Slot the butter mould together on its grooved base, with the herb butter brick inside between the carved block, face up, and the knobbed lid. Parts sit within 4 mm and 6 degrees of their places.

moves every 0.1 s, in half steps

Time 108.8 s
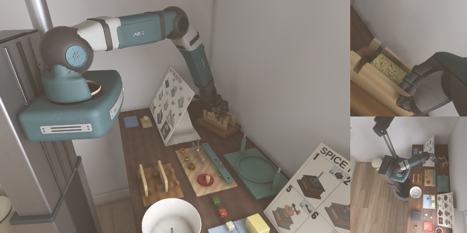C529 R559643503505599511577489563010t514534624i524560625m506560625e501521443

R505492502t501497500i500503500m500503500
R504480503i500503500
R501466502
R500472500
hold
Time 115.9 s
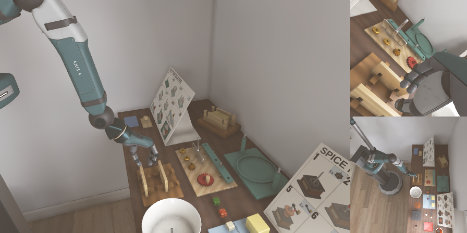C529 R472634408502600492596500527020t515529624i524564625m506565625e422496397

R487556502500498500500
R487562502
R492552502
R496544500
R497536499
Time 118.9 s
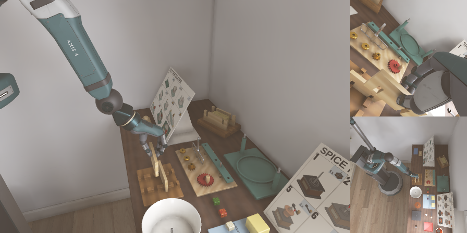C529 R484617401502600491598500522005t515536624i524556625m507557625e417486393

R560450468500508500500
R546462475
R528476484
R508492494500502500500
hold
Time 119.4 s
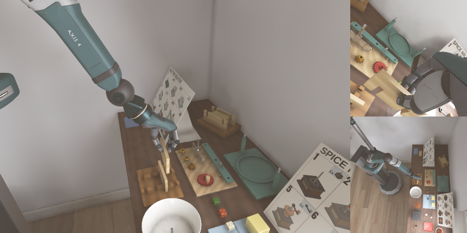C529 R492610397501600491598500518005t515536624i524556625m507557625e416484390

R499500498
hold
hold
B502500502
B508500507
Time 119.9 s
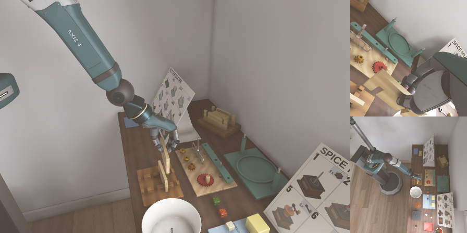C529 R492610397502600491598500518005t515536624i524556625m507557625e416484389

B517500515
B527501524
R504502503 B536501532
B544502538
B551502543
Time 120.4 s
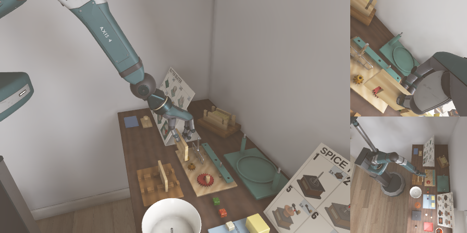C529 R508610414502600491596500529005t515536624i524556625m507557625e431484397

B557503548
B563503553
R502502504 B566504557
B569504558
B571504560
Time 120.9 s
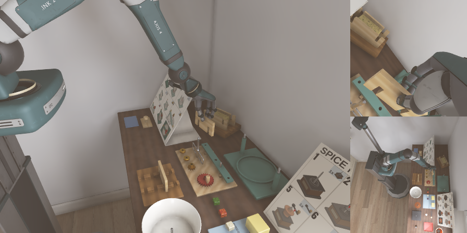C529 R533610449504600492588500548005t515536624i524556625m507557625e460484416

B571504559
B571504560
B569504557
B565503554
B560503550
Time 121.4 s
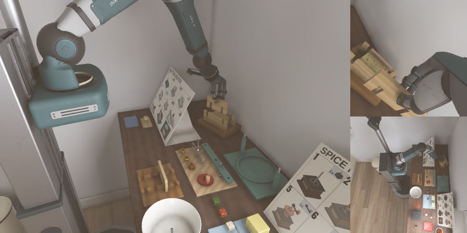C529 R552611491506600493576500565005t515536624i524556625m507557625e488484443

B554503546
R497498499 B547502540
B539502532
R499498498 B531501525
B522501518
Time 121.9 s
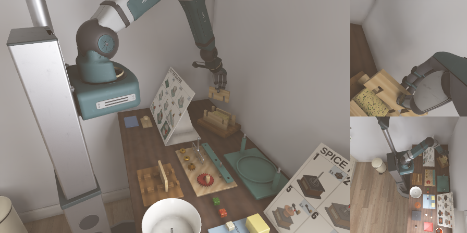C529 R558610517506600494567500574005t515536624i524556625m507557625e502484464

R501498497 B513501510
hold
hold
hold
hold
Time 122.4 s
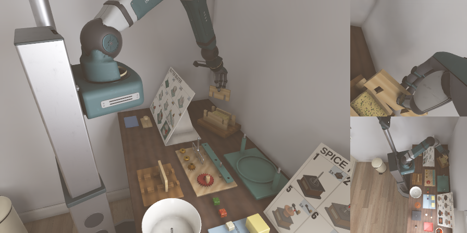C529 R559610519507600494566500575005t515536624i524556625m507557625e504484466

hold
hold
hold
hold
hold
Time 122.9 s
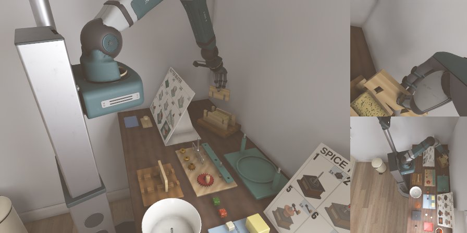C529 R559610520507600494566500575005t515536624i524556625m507557625e503484467

R500504500502510508500 B500500500
R501508502504520516500
R501512502504526521500
R502512504505528522500
R501514502503530523500
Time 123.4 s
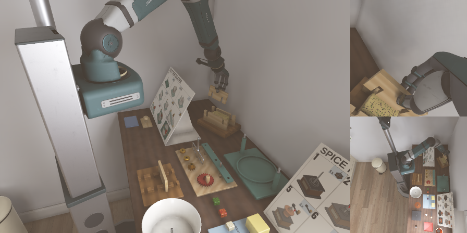C529 R558613520490599498579510561005t515536624i524556625m507557625e505486467

R501514502503530523500
R501512502502532521500
R500514500502532521500
R500514500501532520500
R501514502501532520500
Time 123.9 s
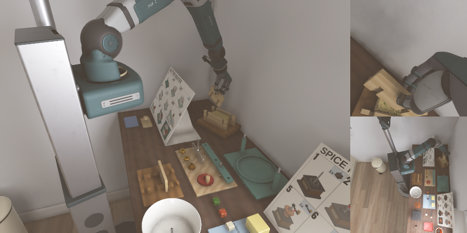C529 R557617521470595505589526536005t515536624i524556625m507557625e507490468

R500514500501532520500
R500514500500532518500
R499514503498532519500
R498514501498534519500
R498514501497534517500
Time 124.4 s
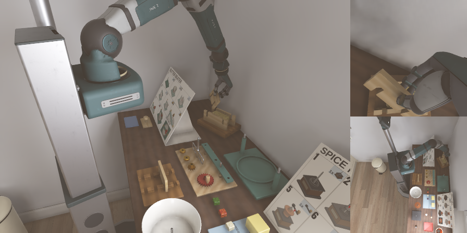C529 R557620522457589516590542508005t515536624i524556625m507557625e509495470

R498514501497534517500
R498514501495534516500
R498516501495534516500
R498516501494534514500
R496514502494534514500
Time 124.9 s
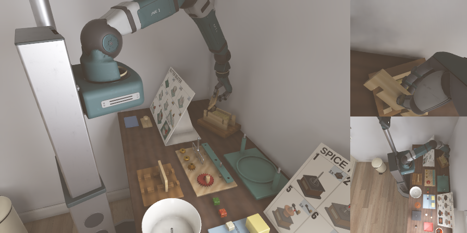C529 R556624523451583527581555478005t515536624i524556625m507557625e510501471

R496514500493534513500
R496514502491534513500
R496514502491534513500
R496514502490534512500
R494514501490534512500
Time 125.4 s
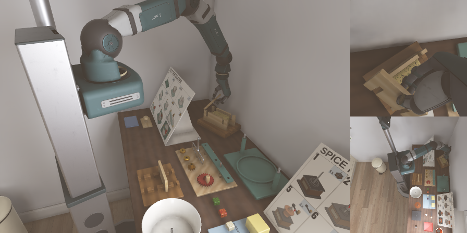C529 R555628524452580536562560450005t515536624i524556625m507557625e511507473

R495514503489532510500
R496512502490526507500
R496508502492520506500
hold
R500500500498504501500
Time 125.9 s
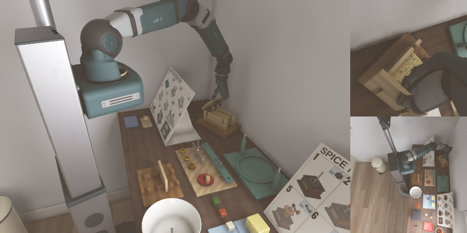C529 R554630524454580540549560436005t515536624i524556625m507557625e512512475

R500500500
hold
R500502500
R499512498502500499500
R498524496t503514495i499494498
R498528496502500499500
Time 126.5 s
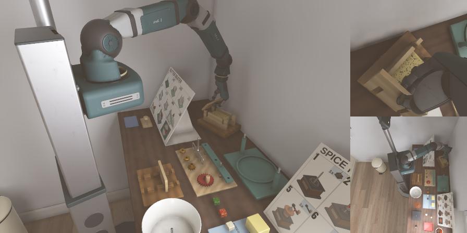C529 R554633524454580540549560436005t515536624i524556625m507557625e512514475

R499528498
R500532500
R500532500
R500520500
R500508500
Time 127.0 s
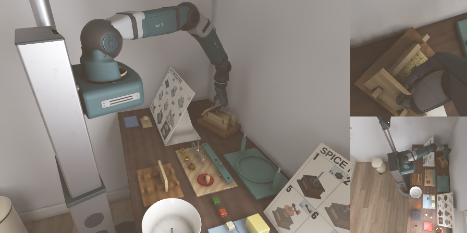C529 R554640524455580540549560436005t516536624i524556626m507557625e513520475

hold
hold
Rt502510497i499495498m499495498
Rt500504499i500498499m500498499
Rt500499500i500501500m500501500
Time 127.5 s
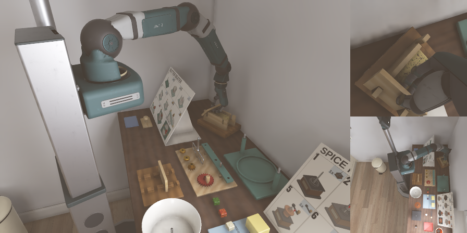C529 R553641524455580540549560437006t516535624i525556626m506557625e513520475

Rt500497500i500503500m500503500
Rt500495500i500505500m500505500
Rt500494500i500508500m500506500
Rt500496500i499506500
Ri499503500
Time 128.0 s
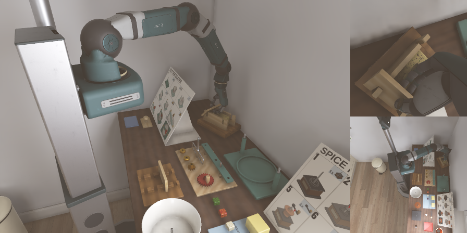C529 R553641524455580540549560436020t515529624i524564626m507564625e513520475

hold
hold
R496490496
R492480493
R492480497500498500500
R491488505
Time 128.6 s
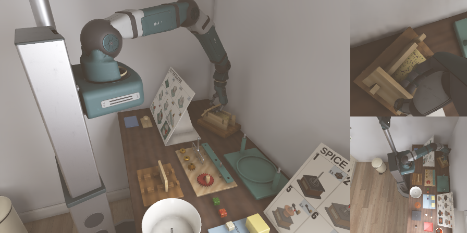C529 R552638523455580540549560437020t515529624i524565626m507564625e512517475

R493494508500498500500
hold
R498498501
R498496501
R501490497
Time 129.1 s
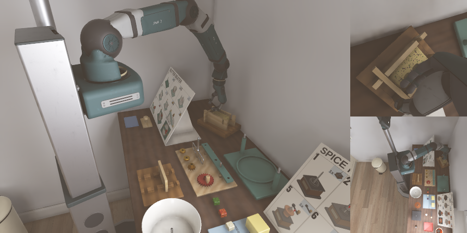C529 R551637524454580540550560437020t515529624i524565626m507564625e511515476

R508484489500502500500
R519474470500506500500
R525468456500510500500
R526470453500510500500
R522476460500508500500
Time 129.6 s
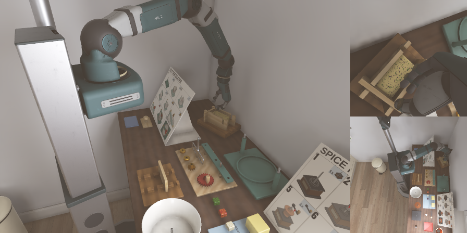C529 R556630516457580543546560434020t515529624i524565626m507564625e514508471

R513486478
R503496492498502501500
R500498500
hold
hold
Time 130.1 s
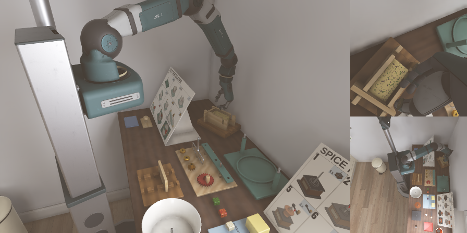C529 R557628513458580543544560433020t515529624i524565626m507564625e514506469

hold
R500498500504488496500
R501494502507476492500
R500490500509470491500
R500492500510468488500
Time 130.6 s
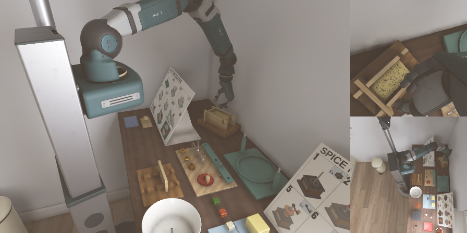C529 R557627514455580540558560445020t515529624i524565626m507564625e514504468

R501490502510466488500
R501490502509466487500
R501490502509466487500
R500490500506466486500
R500490500506466486500
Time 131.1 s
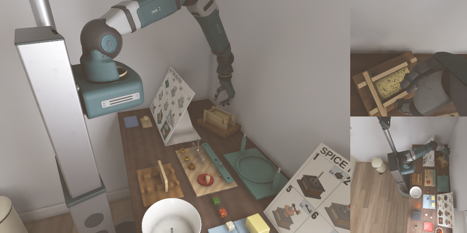C529 R558625514454583531579555472020t515529624i524565626m507564625e513499467

R501490502506466486500
R499490503505466484500
R497490504504468485500
R497488504504468485500
R499490503503468483500
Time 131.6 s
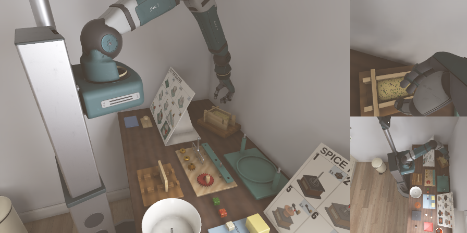C529 R558622514458588521590543500020t515529624i524565626m507564625e511494466

R498490501502466481500
R497490504502466481500
R496490502500468482500
R496490502500468482500
R497490504499468480500
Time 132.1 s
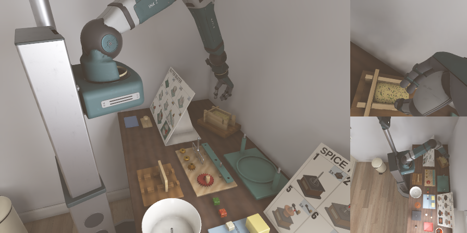C529 R558620514469595510592527528020t515529624i524565626m507564625e509490466

R495490503499468480500
R495490503499470480500
R496490502498470479500
R496492502496470479500
R495492503496470479500
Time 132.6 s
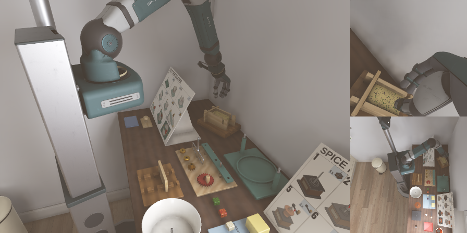C529 R557617514486599501584511553020t515529624i524565626m507564625e507487466

R495490503495470478500
R496490500495472478500
R496492502497478481500
R496496502498486487500
R498500501499492494500
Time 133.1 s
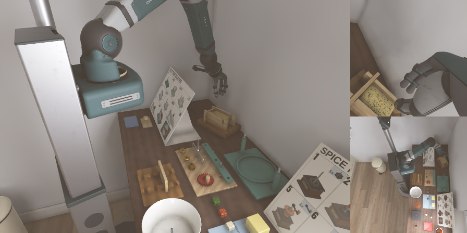C529 R557615514503600497572500569020t515529624i524565626m507564625e505485466

hold
hold
hold
B498500498
B492500494
B483500488
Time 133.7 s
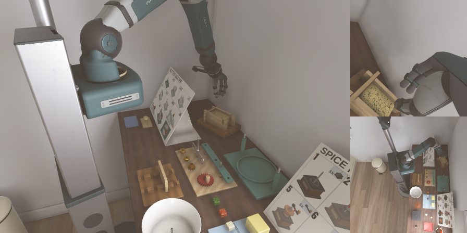C529 R557616513503600497573500569020t515529624i524565626m507564625e505485465

B473500482
R496496497 B463501476
R498496496 B456501470
R499498498500500500500 B449501466
R499500498 B443502462
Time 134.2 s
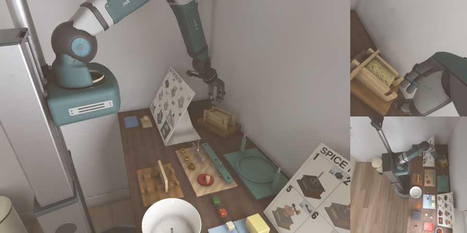C529 R548616491503600497579500562020t515529624i524565626m507564625e492485448

B437502457
R499498498 B433503455
B430503453
B429503453
R500500500 B428503453
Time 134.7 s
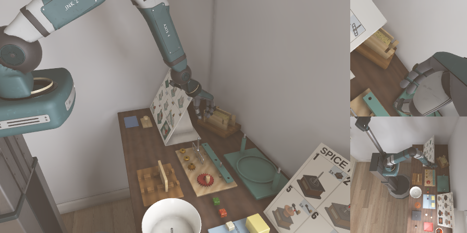C529 R528615455502600496588500548020t515529624i524565626m507564625e466485423

B430503453
B433503455
B436503458
B441502461
B447502466
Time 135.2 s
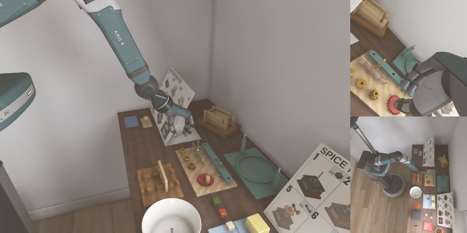C529 R503615424502600496595500532020t515529624i524565626m507564625e436485402

B454502469
R503502501 B462501474
B470501481
B479501487
R501500502 B489501493
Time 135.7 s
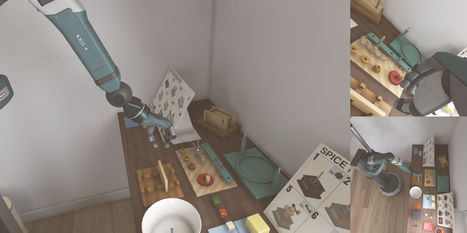C529 R487615409501600496597500524020t515529624i524565626m507564625e419485393

R503502501
hold
hold
hold
hold
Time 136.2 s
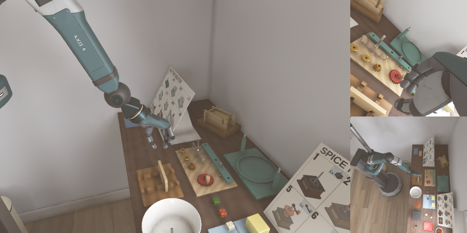C529 R487615409501600496597500524020t515529624i524565626m507564625e418485393

hold
hold
R500522504 B500500500
R501546511500498500500
R504564516
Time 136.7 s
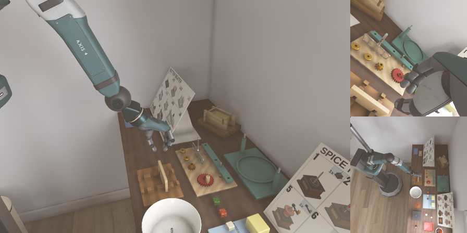C529 R487620410501600496597500524020t515529624i524565626m507564625e420489394

R504568516500496500500
R500560513
R501544511
R501524506
hold
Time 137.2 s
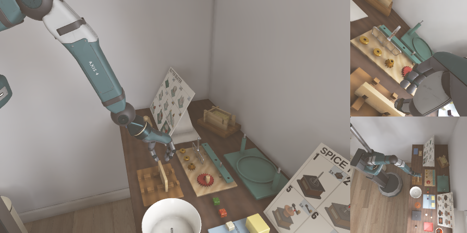C529 R488634413501600496597500526020t515529624i524565626m507564625e425501396

R498500501
hold
hold
hold
R501530502500498500500
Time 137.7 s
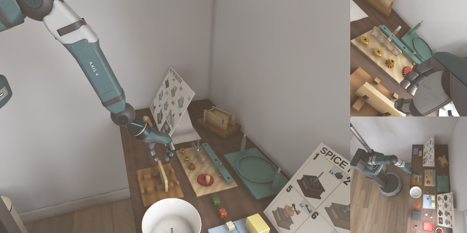C529 R488634413501600496596500526020t515529624i524565626m507564625e425501396

R502558504497496499500
R503564505
R502552504
R500542500
R499536498
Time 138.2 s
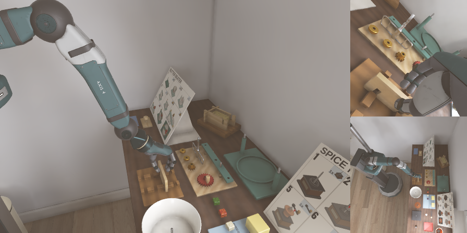C529 R488648414501600495596500528020t515529624i524565626m507564625e428513397

R500522500
hold
hold
Rt500505500i500495500m500495500
hold
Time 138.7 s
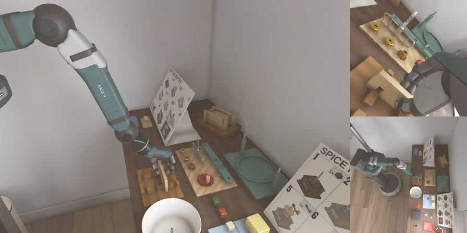C529 R488650414501600495596500528016t515531624i524562626m507562625e428516397

Rt500505500i500494500m500495500
Rt500504500i500494500m500495500
Rt500504500i500494500m500495500
Rt499500500i500494500m500495500
Rt500503499i500498499m500499499
